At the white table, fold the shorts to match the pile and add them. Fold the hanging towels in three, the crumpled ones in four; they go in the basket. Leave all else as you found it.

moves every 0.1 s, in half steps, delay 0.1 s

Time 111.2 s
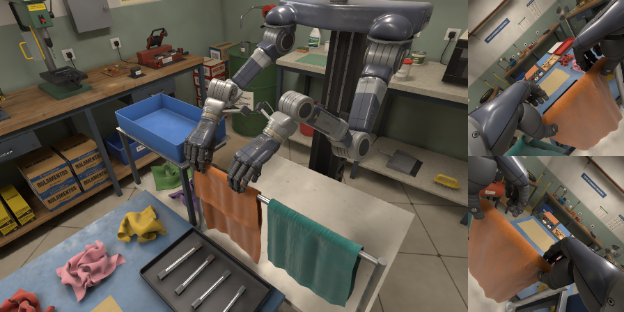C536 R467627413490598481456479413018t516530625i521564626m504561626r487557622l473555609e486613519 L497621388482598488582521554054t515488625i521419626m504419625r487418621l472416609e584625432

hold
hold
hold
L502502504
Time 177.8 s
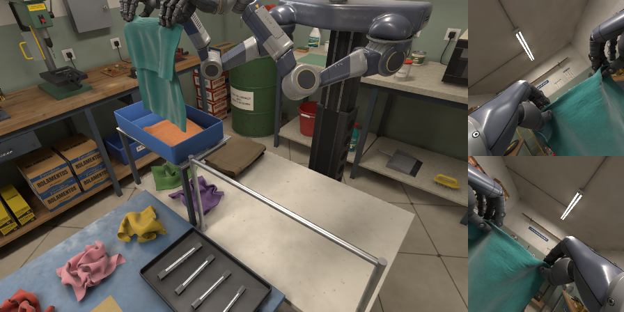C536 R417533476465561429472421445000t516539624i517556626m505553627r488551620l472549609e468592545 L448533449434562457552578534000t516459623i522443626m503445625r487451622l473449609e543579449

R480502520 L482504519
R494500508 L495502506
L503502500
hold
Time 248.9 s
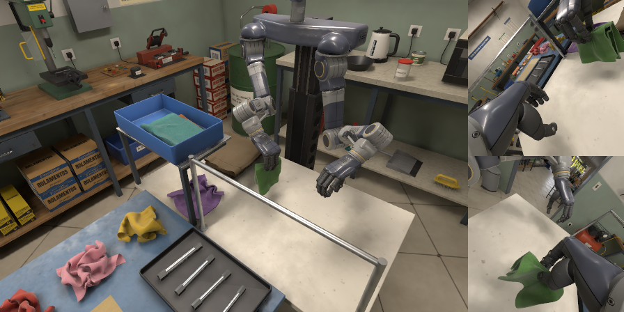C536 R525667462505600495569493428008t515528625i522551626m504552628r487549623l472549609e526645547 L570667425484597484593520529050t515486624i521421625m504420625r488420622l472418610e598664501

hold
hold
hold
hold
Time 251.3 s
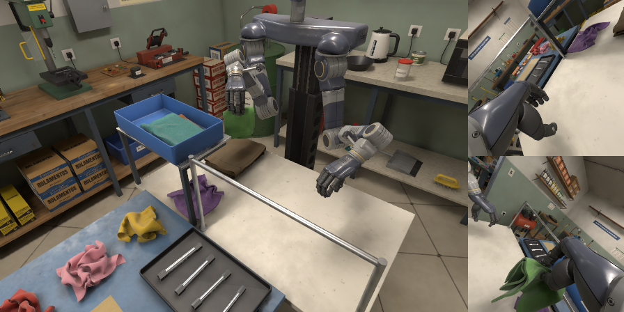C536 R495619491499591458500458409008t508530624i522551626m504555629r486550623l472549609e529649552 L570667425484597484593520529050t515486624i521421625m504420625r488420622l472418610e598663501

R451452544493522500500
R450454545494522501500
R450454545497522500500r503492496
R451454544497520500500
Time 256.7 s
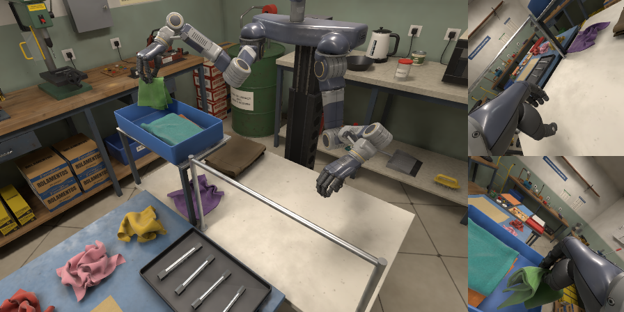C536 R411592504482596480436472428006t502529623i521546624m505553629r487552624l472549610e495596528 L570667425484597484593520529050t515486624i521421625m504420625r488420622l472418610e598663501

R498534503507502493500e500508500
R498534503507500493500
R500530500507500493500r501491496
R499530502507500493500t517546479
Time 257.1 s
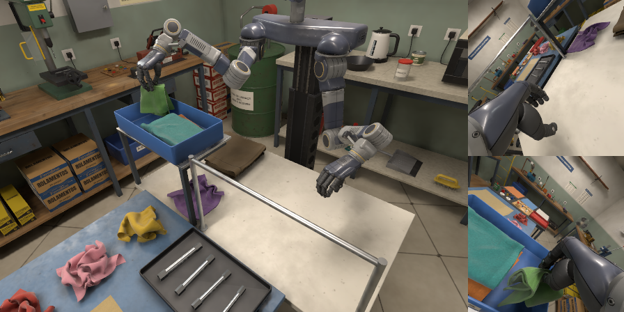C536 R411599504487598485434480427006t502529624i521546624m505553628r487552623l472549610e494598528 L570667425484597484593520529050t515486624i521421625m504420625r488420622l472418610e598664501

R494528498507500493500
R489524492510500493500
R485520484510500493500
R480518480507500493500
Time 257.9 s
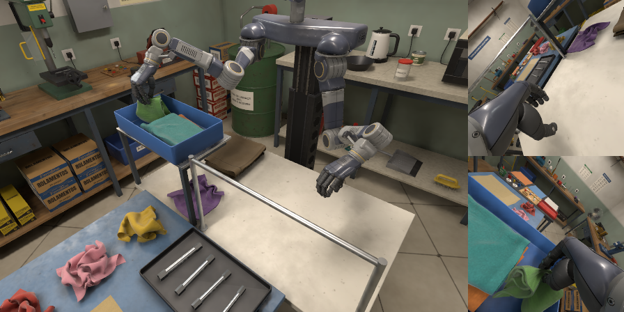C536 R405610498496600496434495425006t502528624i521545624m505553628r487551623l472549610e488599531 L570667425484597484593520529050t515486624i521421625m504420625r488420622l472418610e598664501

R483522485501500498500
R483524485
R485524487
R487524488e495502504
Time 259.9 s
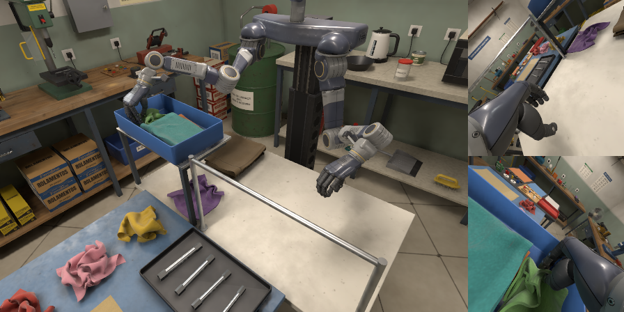C536 R397626489495600495433493426006t502528624i521545624m505553628r487551623l472549610e484604533 L571667425484597484593520529050t515486624i521421625m504420625r488420622l472418610e598663501

R507480510497500500500
R513462517
R516448522498500503500
R520440527498500503500
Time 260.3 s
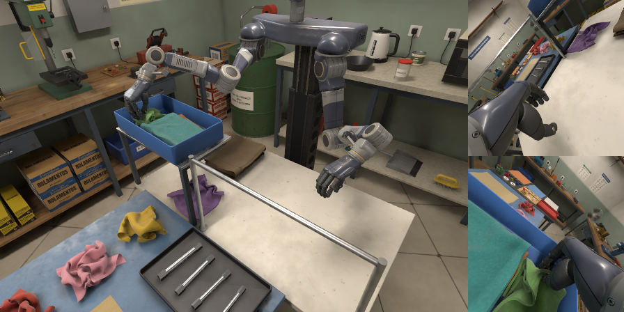C536 R399620491495600494433492426006t502528624i521545624m505553628r487551623l472549610e485603532 L570667425484597484594520529050t515486624i521421625m504420625r488420622l472418610e598663501

R522438528496500502500e513474492
R524434528496500502500e516470492
R527434527498500503500
R529436528498500503500
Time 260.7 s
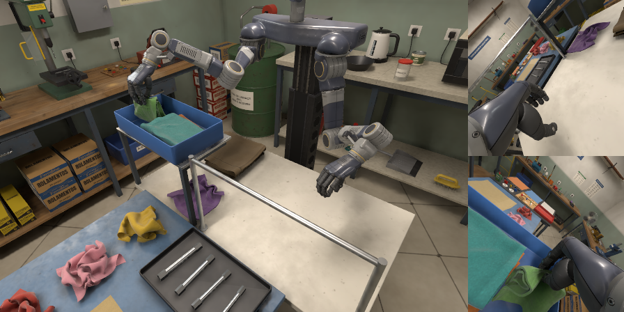C536 R404607496492599491434488426006t502528624i521545624m505553628r487551623l472549610e488598530 L570667425484597484593520529050t515486624i521421625m504420625r488420622l472418610e598663501

R533442526r502491496
R535450520497500500500
R539460511
R551468495
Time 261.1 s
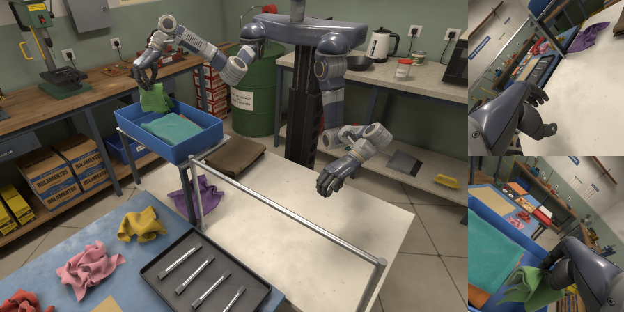C536 R411595500490599489434486426006t502529624i521545624m505553628r486551623l472549610e491594529 L570667425484597484593520529050t515486624i521421625m504420625r488420622l472418610e598663501

R563472481e543492489
R566480476e548498488
R564490473e547504490
R558496471
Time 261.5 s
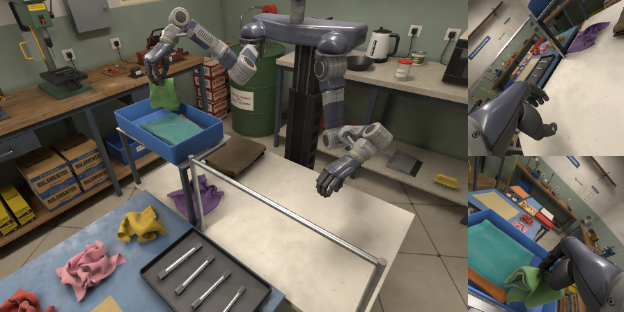C536 R424590496490599489434486426006t502529624i521545624m505553628r486551623l472549610e500593527 L570667425484597484593520529050t515486624i521421625m504420625r488420622l472418610e598663501

R549500474
R538502478
R529502484
R515500493
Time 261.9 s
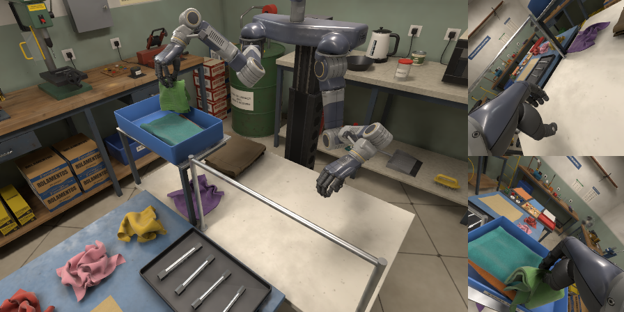C536 R434590489491599490434486426006t502529624i521545624m505553628r486551623l472549610e509595525 L570667425484597484593520529050t515486624i521421625m504420625r488420622l472418610e598663501

hold
hold
hold
hold
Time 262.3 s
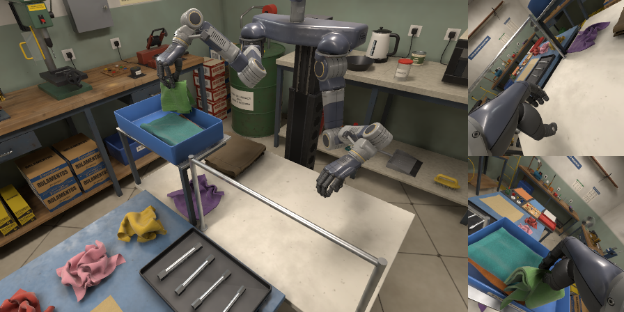C536 R435590489491599490434486426006t502529624i521545624m505553628r486551623l472549610e510595525 L570667425484597484593520529050t515486624i521421625m504420625r488420622l472418610e598663501

hold
hold
hold
hold
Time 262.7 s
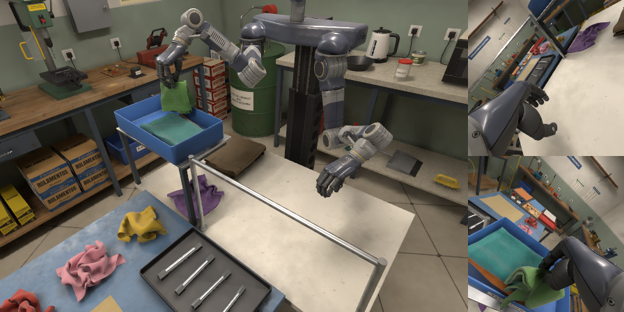C536 R435590489491599490434486426006t502529624i521545624m505553628r486551623l472549610e510595525 L570667425484597484593520529050t515486624i521421625m504420625r488420622l472418610e598663501

hold
R502500494
R503500482501500498500
R502502474
R498504469502500497500
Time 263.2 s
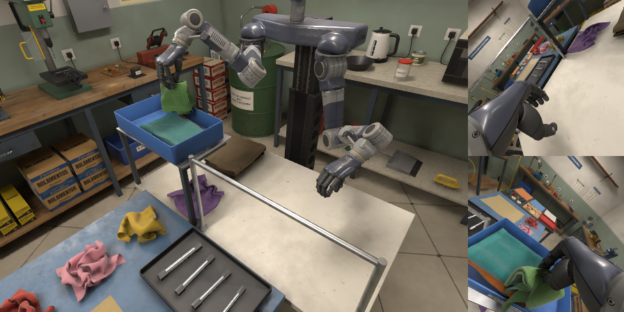C536 R436591486491599490434487426006t502529624i521545624m505553628r486551623l472549610e510595525 L570667425484597484593520529050t515486624i521421625m504420625r488420622l472418610e598663501

R492508467502500497500
R485510469504500498500
R483518473504500498500
R480526476502500497500
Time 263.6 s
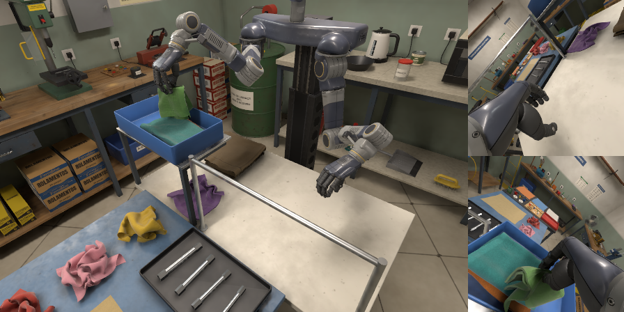C536 R434592479493600493434490426006t502528624i521545624m505553628r487551623l472549610e507593526 L570667425484597484593520529050t515486624i521421625m504420625r488420622l472418610e598663501

R479530478502500497500
R478528479502502497500e483498503
R477528481502504497500
R473526483502508497500
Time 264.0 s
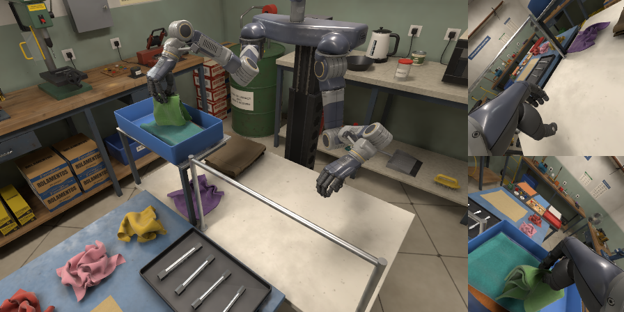C536 R429599473496600496433494426006t502528624i521545624m505553628r487551623l472549610e502593526 L570667425484597484593520529050t515486624i521421625m504420625r488420622l472418610e598663501

R471526486501510498500
R471528486501510498500
R472530487500510500500
R474530491500510500500
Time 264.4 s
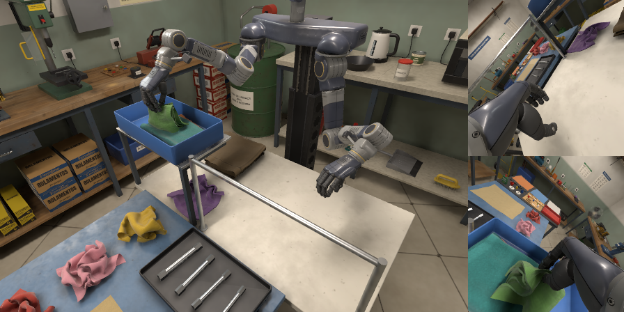C536 R423605469498600497429497430006t502528624i521545624m505552628r487551623l472549610e497593527 L570667425484597484593520529050t515486624i521421625m504420625r488420622l472418610e598663501

R476532492500510500500
R476534495500508500500
R480532498499508502500
R483530500499506502500
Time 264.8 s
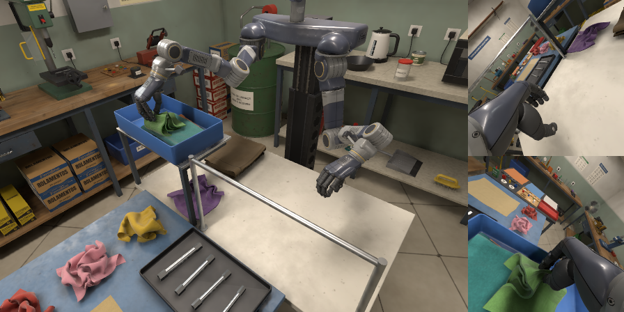C536 R418613466498600498424497435005t501528623i521545624m505552628r487551623l472549610e493596529 L570667425484597484593520529050t515486624i521421625m504420625r488420622l472418610e598663501

R489526502500504500500
R492518501500504500500
R495510504
hold
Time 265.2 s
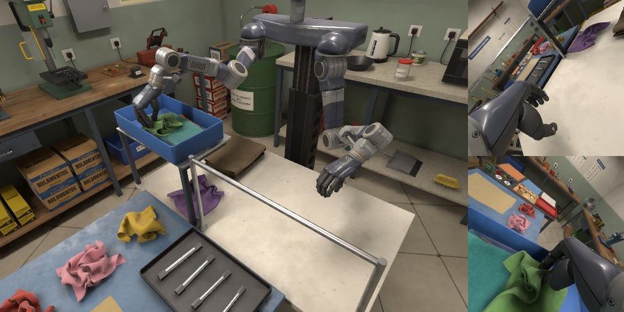C536 R415618465497600498422496438005t501528623i521544624m505552628r487551623l472549610e491598529 L570667425484597484593520529050t515486624i521421625m504420625r488420622l472418610e598663501

hold
hold
R505482506500498500500
R509460511499496502500
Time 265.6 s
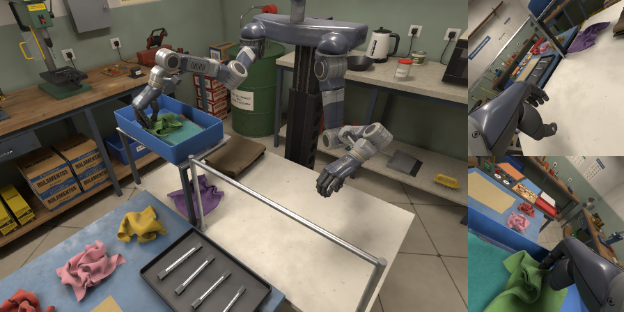C536 R414618466497600498422496438005t501528623i521544624m505552628r487551623l472549610e491599529 L570667425484597484593520529050t515486624i521421625m504420625r488420622l472418610e598663501

R515436516498494503500
R523422519496492502500e515464493
R531410522495488504500e519460494
R537406527495486506500e524464495
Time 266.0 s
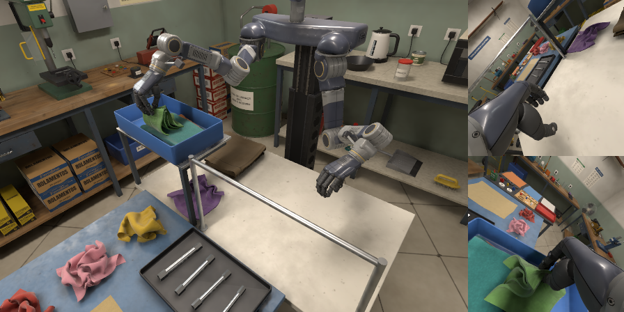C536 R418604468495600495425493434005t501528623i521545624m505552628r487551623l472549610e494594528 L570667425484597484593520529050t515486624i521421625m504420625r488420622l472418610e598663501

R547410531495486506500e531472495
R553418533494486505500e536474494
R564438531494486505500
R574458527494486505500
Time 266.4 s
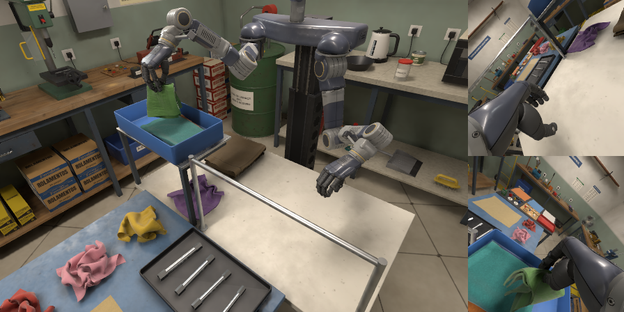C536 R429585474491599490433486427006t502528624i521545624m505553628r486551623l472549610e501587527 L570667425484597484593520529050t515486624i521421625m504420625r488420622l472418610e598663501

R589470520494486505500
R598476514495486504500
R605484512496488502500e576512501
R606490510496488502500
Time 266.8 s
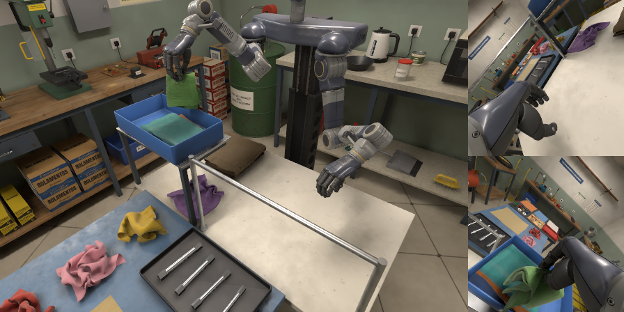C536 R449579477488598484442480421006t503529624i521546624m504553629r486551623l472549610e515589525 L570667425484597484593520529050t515486624i521421625m504420625r488420622l472418610e598663501

R603498508497488500500
R600506506500490500500
R599514503500490500500
R603522501501490498500
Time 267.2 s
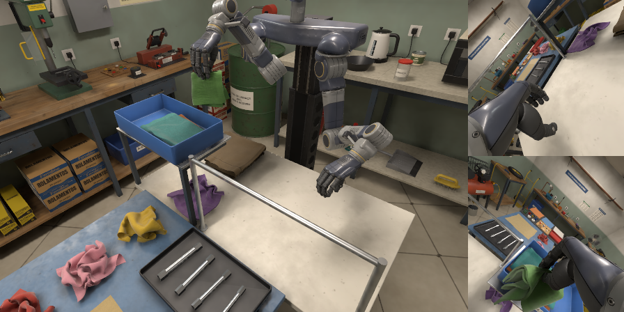C536 R472580478488598482449479417006t504529624i521547624m504554629r487551623l472549610e531594527 L570667425484597484594520529050t515486624i521421625m504420625r488420622l472418610e598664501

R603528501501492498500e570536526
R599532500500492500500
R593534501500492500500
R588538502500492500500
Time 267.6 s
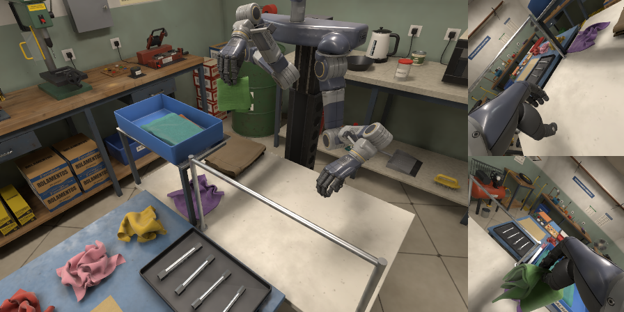C536 R494586477490598482454479414006t504529624i521547625m504554629r487551623l472549610e545602532 L571667425484597484593520529050t515486624i521421625m504420625r488420622l472418610e598663501

R579544503500492500500
R573548506501494498500
R567558506501494498500
R565568505501494498500e532556545
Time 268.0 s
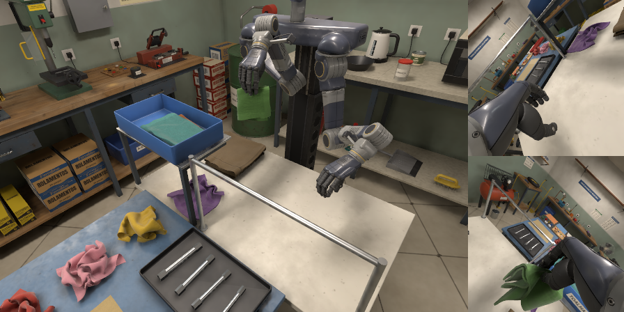C536 R511596477491598482458480411007t505529624i521547625m504554629r487550623l472549610e555613539 L570667425484597484593520529050t515486624i521421625m504420625r488420622l472418610e598663501

R563578506502494497500e528560550
R559586508504496498500e518564553
R553592509504496498500e509566556
R549594508504496498500e502564556
